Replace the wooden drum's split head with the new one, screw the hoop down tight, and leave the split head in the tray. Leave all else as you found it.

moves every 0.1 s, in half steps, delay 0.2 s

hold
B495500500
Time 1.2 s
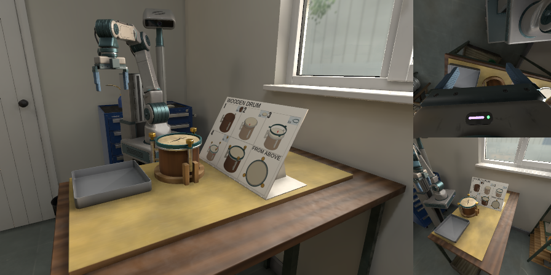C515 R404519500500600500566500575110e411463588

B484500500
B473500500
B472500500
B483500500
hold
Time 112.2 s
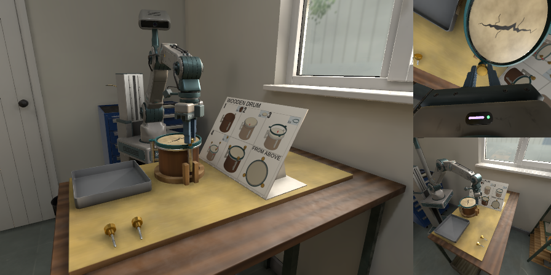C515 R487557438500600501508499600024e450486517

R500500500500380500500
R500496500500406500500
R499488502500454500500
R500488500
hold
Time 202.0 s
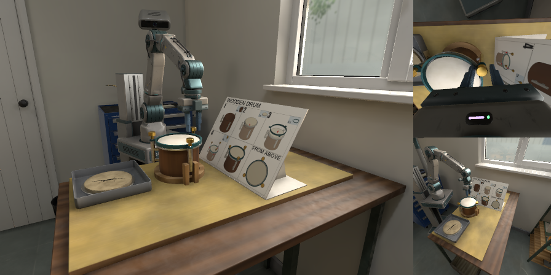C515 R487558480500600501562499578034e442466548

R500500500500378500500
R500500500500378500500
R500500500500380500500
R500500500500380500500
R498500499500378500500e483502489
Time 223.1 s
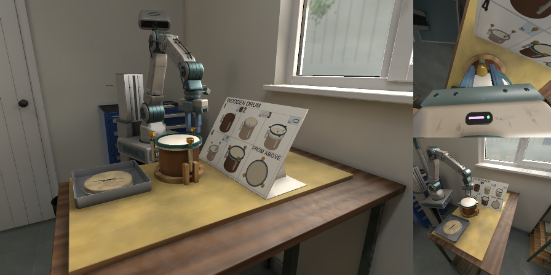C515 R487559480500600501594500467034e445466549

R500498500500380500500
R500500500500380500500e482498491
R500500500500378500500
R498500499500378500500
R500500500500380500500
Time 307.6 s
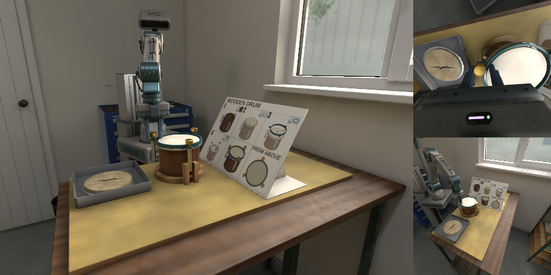C515 R453560459501600499591499541033e438468541

hold
hold
hold
hold
hold
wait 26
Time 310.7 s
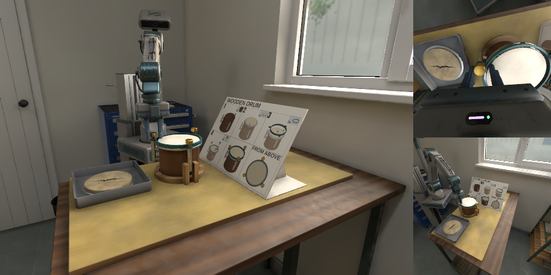C515 R453560459501600499592499540033e438468541

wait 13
R490502504503500503500
R490502504503530503500
R490502504503578503500
R491502507502610501500
R493502506501620503500
R497502501501622503500
R495502496501626503500
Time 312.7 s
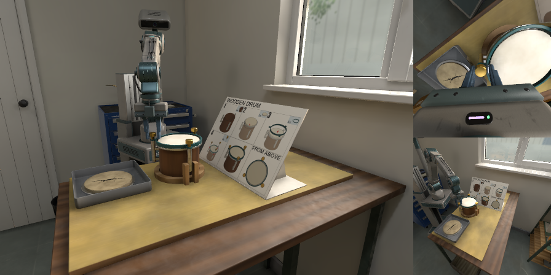C515 R452560460501600500599499483031e440468541

R490502492499628502500
R486502492499628502500
R484502491499630502500
R484502487499636502500
R479504478499646504500
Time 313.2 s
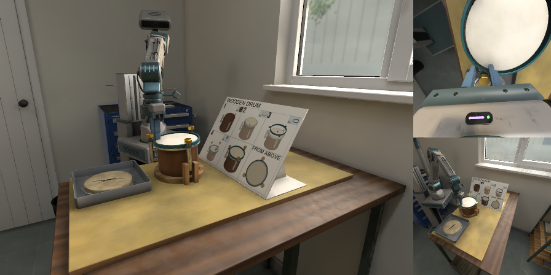C515 R454560462502600501526501404043e446468543

R470506473499660504500
R460510465496680505500
R449516471505708498500
R453510479504692495500
R498498506499418502500 B500500500
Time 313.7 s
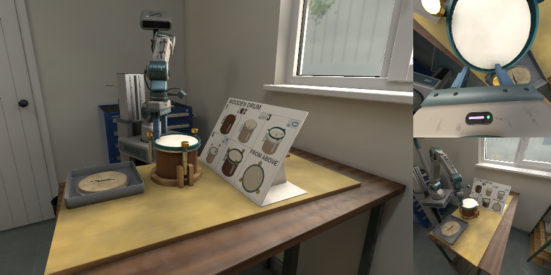C515 R458560463501600500446500416073e451469544

R506496511
R516498504
hold
hold
hold
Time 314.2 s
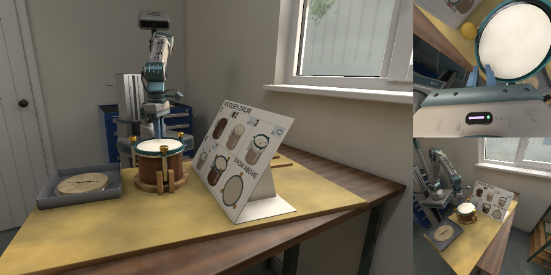C515 R457560462500600499473499404015e449469545

R497474497
R497452497498502499500
R491440496500472500500
R489450496499438502507
R489462491499416502500
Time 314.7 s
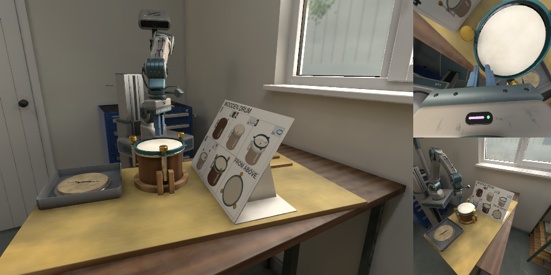C515 R457554462501600499471499404013e448467546

R486470492501404503505
R482476491501400503500
R481478488500400500504
R481480488500400500500
R480484485501400503507
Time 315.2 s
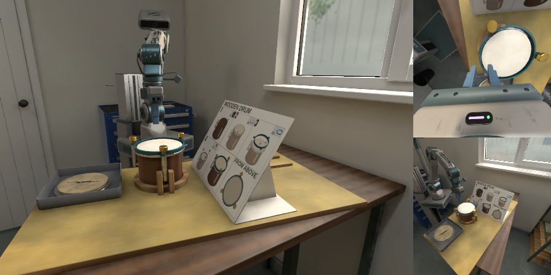C515 R453544459500600499559499419029e442466546

R478488485501400503500
R476490484499400502500
R474494485500398500500
R474496485502398501500
R474502483501400503500
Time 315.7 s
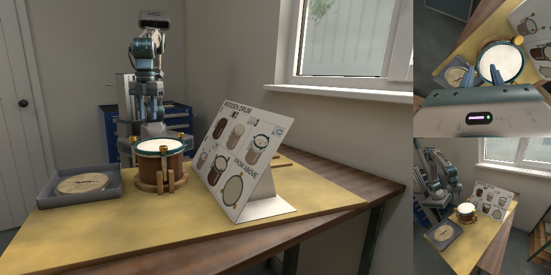C515 R447541456500600499599500489036e438467543

R477504482499400502500
R478508485499398502500
R478512485500398500500
R478516485500400500500
R479518487499400502500
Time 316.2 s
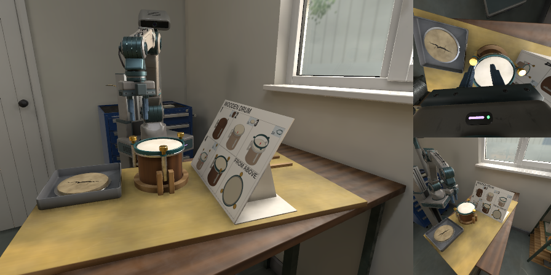C515 R441542452500600500567500574036e434468538

R485522490499400502500
R488524493501402503500
R491526494501418503500
R495524496500440500500
R498520499500464500500
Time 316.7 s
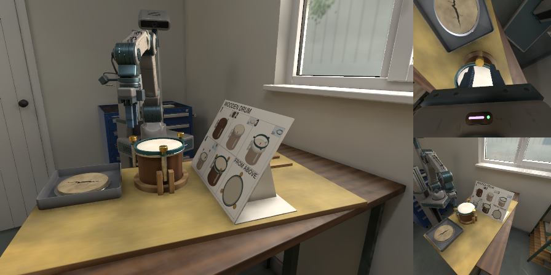C515 R436548449499600500477500597036e430470535

R500514500500484500500
R500508500
hold
R500500500500500500500
hold
